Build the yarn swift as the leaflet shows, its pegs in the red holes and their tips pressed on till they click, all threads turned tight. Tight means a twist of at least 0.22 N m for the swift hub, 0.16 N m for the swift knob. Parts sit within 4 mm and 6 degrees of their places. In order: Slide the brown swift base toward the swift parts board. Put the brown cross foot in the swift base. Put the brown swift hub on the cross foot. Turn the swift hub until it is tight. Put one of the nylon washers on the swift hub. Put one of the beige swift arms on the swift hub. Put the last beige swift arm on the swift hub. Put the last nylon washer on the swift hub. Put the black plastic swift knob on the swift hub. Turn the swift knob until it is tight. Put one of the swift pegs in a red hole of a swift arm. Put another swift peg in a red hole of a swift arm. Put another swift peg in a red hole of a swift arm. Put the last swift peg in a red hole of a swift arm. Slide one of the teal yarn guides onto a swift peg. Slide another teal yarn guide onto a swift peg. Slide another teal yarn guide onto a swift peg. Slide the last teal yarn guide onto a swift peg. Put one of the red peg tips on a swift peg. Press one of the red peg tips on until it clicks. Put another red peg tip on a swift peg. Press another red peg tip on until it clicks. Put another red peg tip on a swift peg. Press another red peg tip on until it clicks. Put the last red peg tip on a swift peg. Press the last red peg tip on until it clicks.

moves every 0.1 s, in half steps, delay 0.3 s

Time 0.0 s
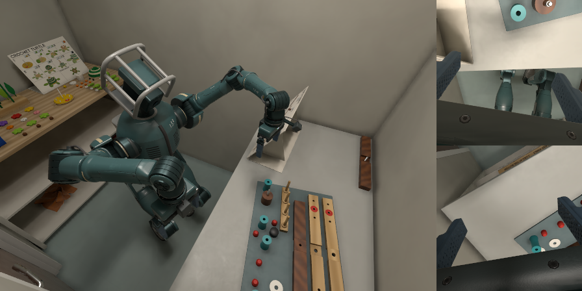C546 R472649319500600500566500575110e401610338 L548654398500600500434500424110e520615466

hold
E510500
E535499
E569499
E599498
E615498
E612498
E591499
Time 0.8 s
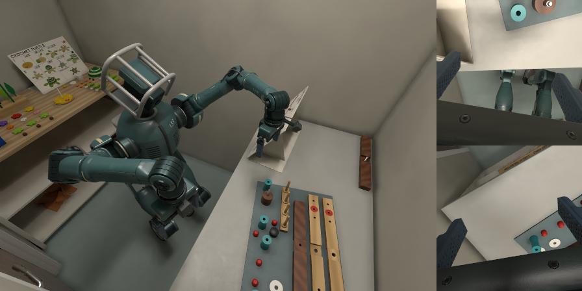C546 R472649319500600500566500575110e401610338 L548654398500600500434500424110e520615466

E557499
hold
hold
hold
hold
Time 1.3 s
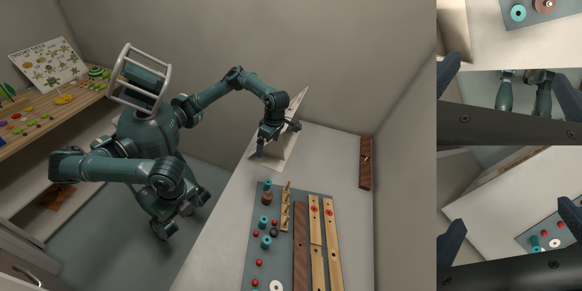C546 R472649319500600500566500575110e401610338 L548654398500600500434500424110e520615466

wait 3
R500494500e500494500 L500494500e500494500
R500484500e500484500 L500484500e500484500
R500472500e500470500 L500472500e500470500
R500460500e500460500 L500460500e500460500
R500452500e502456500 L500452500e500456498
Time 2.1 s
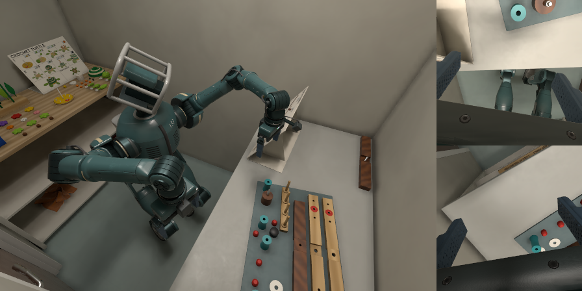C546 R472648319500600500566500575110e401609338 L549653398500600500434500424110e520615466

R500448500e502456502 L500448500e498456498
R500450500e502458502 L500450500e498456498
R500456500e500458500 L500456500e498458498
R500460500e500458500 L500458500e500458500
R500460500e500458500 L500458500e500458500
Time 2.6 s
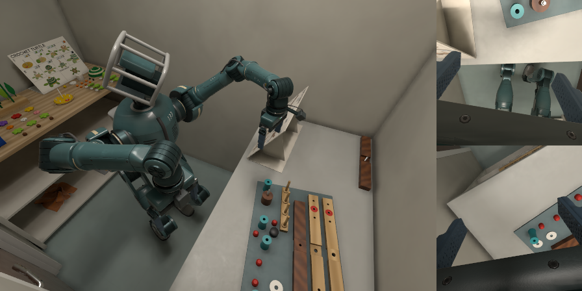C546 R472634319500600500566500575110e401597339 L549640398500600500435500424110e520602465

R500458500e500458500 L500458500e500458500
R500458500e500458500 L500460500e500458500
R500458500e500458500 L500460500e500458500
R500460500e500458500 L500460500e500458500
R500460500e500460500 L500460500e500460500
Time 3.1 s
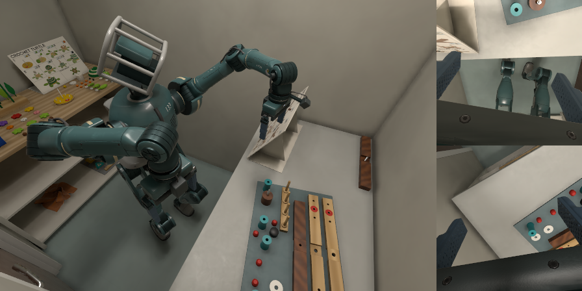C546 R472623319500600500566500575110e401585339 L549628398500600500434500424110e520590465

R500462500e500460500 L498462500e502462500
R500460500e500460500 L500460500e500460500
R500460500e500460500 L500460500e500458500
R500460500e500460498 L500460500e500460500
R500466500e498460498 L500466500e502460502
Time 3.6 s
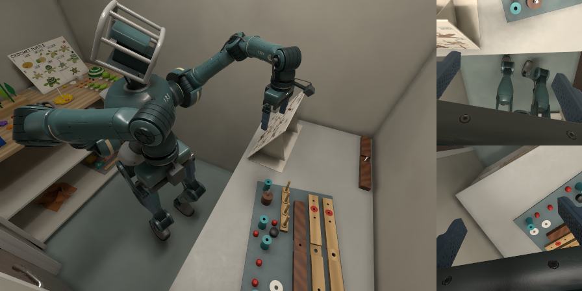C546 R472613319500600500566500575110e401576339 L548618398500600500434500425110e520582465

R500476500e496464496 L500476500e504466504
R500488500e496480498 L500488500e504480502
hold
hold
hold
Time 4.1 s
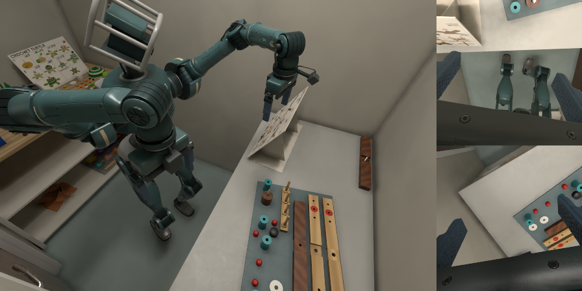C546 R472604319500600500566500575110e401565338 L548609398500600500434500425110e520571465

hold
R499504494502518502460e505510491 L491506523
R497510488506540505460 L484514549
R496516483509562505460 L480522568
R494520481509576505460 L477526580
R495522477511584505460 L474526586e501512595
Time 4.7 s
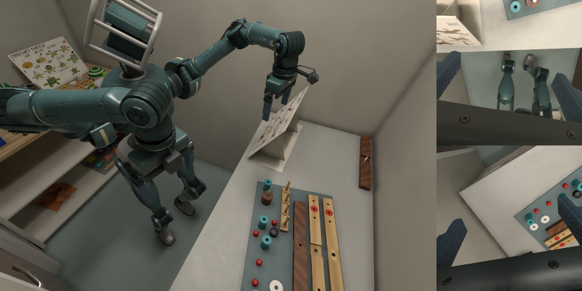C546 R472605318500600501570500571110e401566337 L548610400500600500434500425110e521570468

R497522477514586504460e498522480 L472526583500502500500e504526591
R497524475514588502460e489528473 L472528583e508544587
R497524475514586500460e479528473 L474528584
R499522476515586496460e471524475 L474526584
R499522476513586493460e462524476 L474526584e499562576
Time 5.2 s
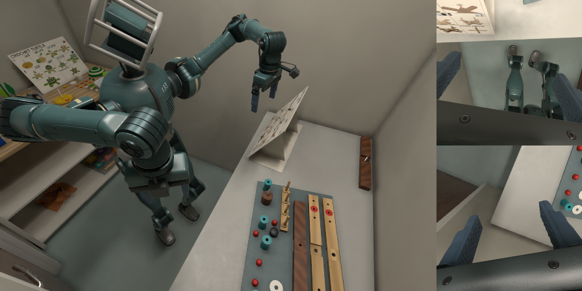C546 R471610313499599512600500509066e402569334 L541617421501600500434500425110e522574492

R501522474511588491462e455528473 L474528586e498574574
R503522472511588491500e450526476 L474530586e492574572
R501522470509586489500e448526480 L474528584e489580563
R500524468505586489500e445522486 L475526580
R500524466504588486500e447522488 L480522568502500500500
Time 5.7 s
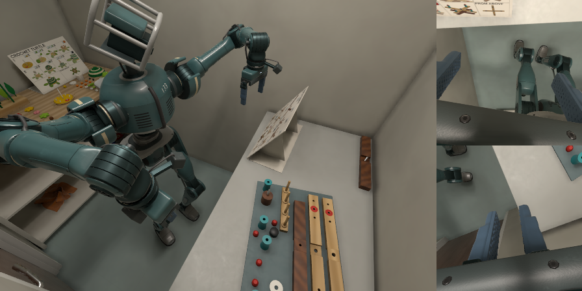C546 R471617306517597519575500434021e394577327 L534625443500600500434500425110e522590515

R500522466502588486500e451516492 L486514551
R498522464500588486500e458516495 L493508527
R496522463500586486500e468516496
R494522463498584486500e478512498
R492520465495580487500e491512495
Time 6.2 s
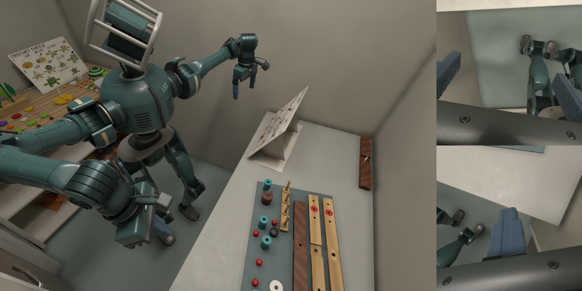C546 R471623297538593500503499400000e380583323 L528631463500600500434500425110e518609529

R493516473495564491500e500506496
R496512481494546495500
R497506490496524498500
hold
hold
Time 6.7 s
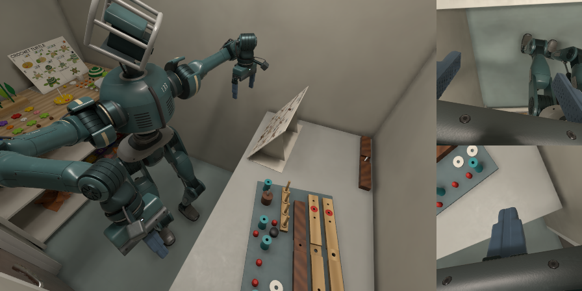C546 R469628288537587469435500424000e375586322 L528632464500600500433500425110e518610530

hold
hold
B501500504
B502501511
B504502518
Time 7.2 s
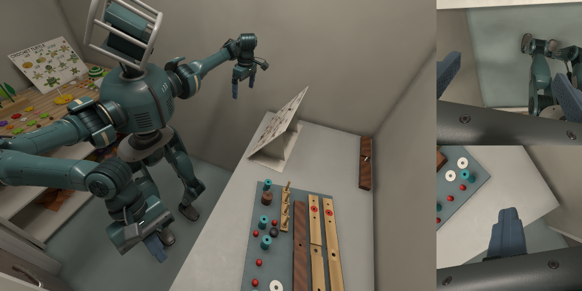C546 R469629287535586464428500431000e376585322 L528632464500600500433500425110e518610530

B506502526
B507502533
B509503540
B510504547
B511505554
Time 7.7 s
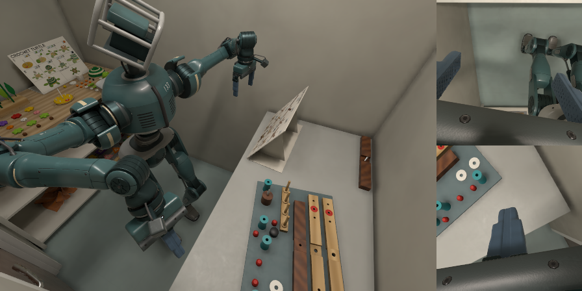C546 R481629290537586466432500426000e384585320 L528632470500600500438500421110e515610534

B512505559
B514505563
B515506568
B515507573
B516507577
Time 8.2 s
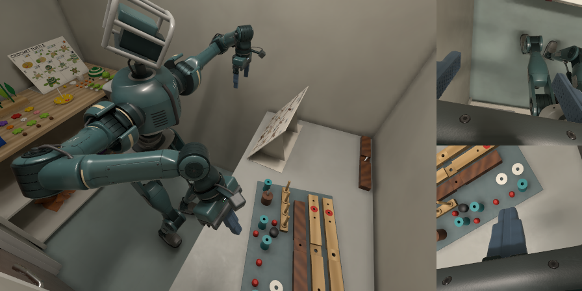C546 R515629304543587474448500415000e413585314 L526632490500600500455500411110e502610550

B517507579
B517507581
B517507582
B517507583
B518508584
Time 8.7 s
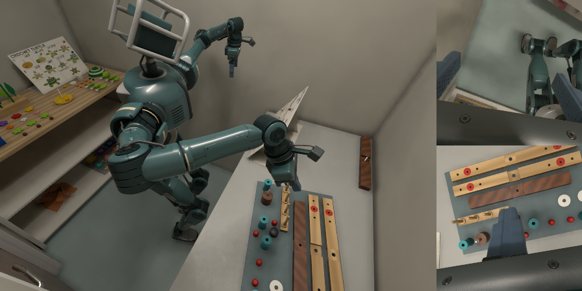C546 R559629336548587487475500403000e457585317 L518632517500600500482500402110e477610567

B518508583
B517507581
B516507579
B516507576
B516506573
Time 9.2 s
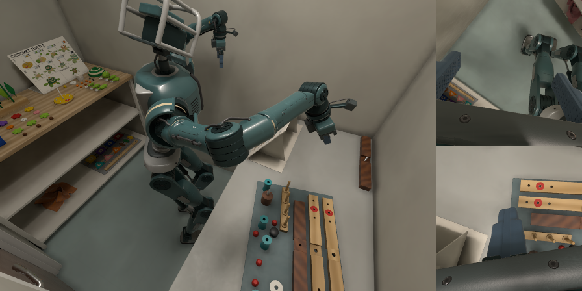C546 R596629384550587503506500400000e504585334 L499632544500600500514500401110e446610578

R501500502 B515506569
B513506564
B512505559
B511504553
B510504548
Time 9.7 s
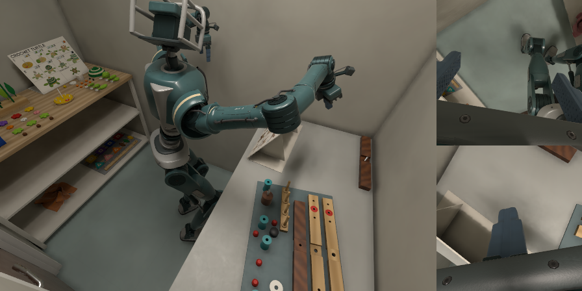C546 R613629434547587516533500406000e540585361 L477632561500600500541500409110e415611579

B509503540
B507503533
B506502527
B504501519
B503501512
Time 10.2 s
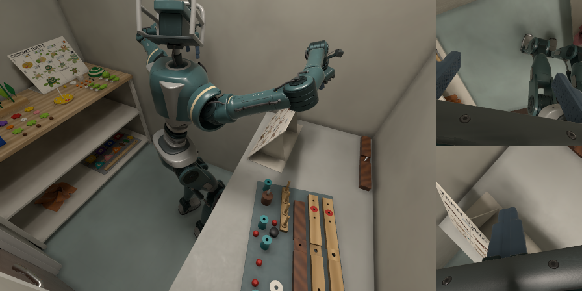C546 R617629469543587525550500413000e560585386 L460632568500600500557500418110e394610575

hold
hold
hold
hold
hold
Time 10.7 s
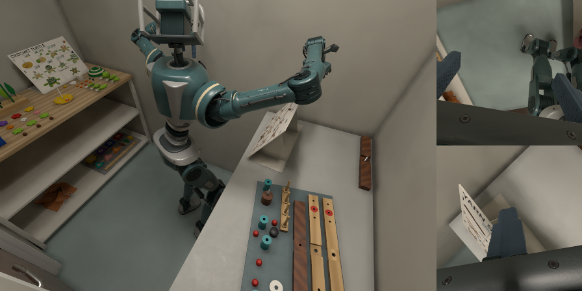C546 R617629479542587527554500416000e565585394 L455632570500600500561500421110e388610573

hold
E493501
E475503
E448506
E417509
E389512
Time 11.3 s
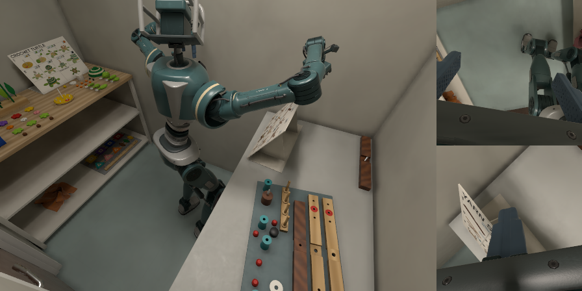C546 R617629479542587527554500416000e565585394 L455632570500600500561500421110e388610573

E365514
E348516
E339517
E337517
E342516
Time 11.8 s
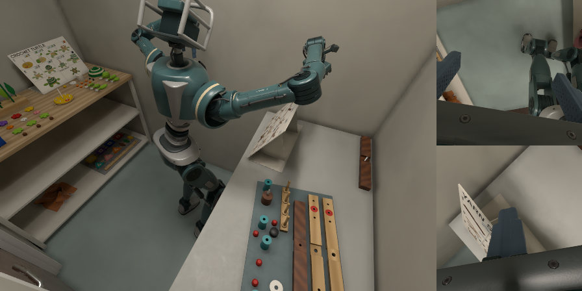C546 R617629479542587527554500416000e565585394 L455632570500600500561500421110e388610573

E356515
E377513
E404510
E436506
hold
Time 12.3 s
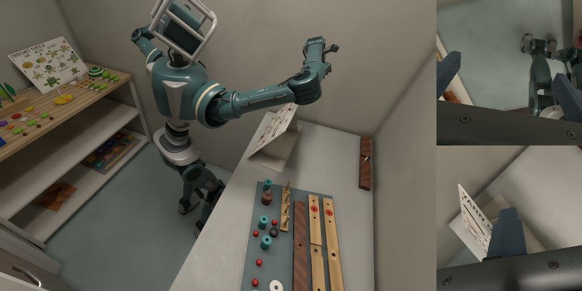C546 R617629479542587527554500416000e565585394 L455632570500600500561500421110e388610573

hold
hold
hold
hold
hold
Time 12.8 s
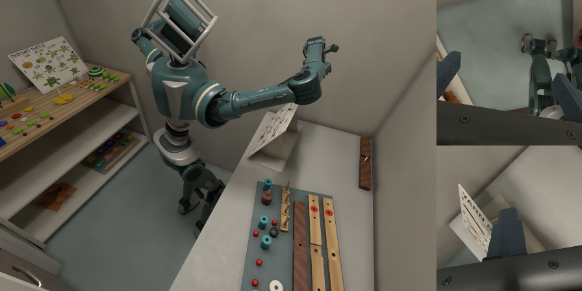C546 R617629479542587527554500416000e565585394 L455632570500600500561500421110e388610573

hold
R513514481502504498500
R529530458503508495500e506538466
R545548435503514495500
R555558421505518493500
R560564416504518491500e494562442
R560566414504518489500
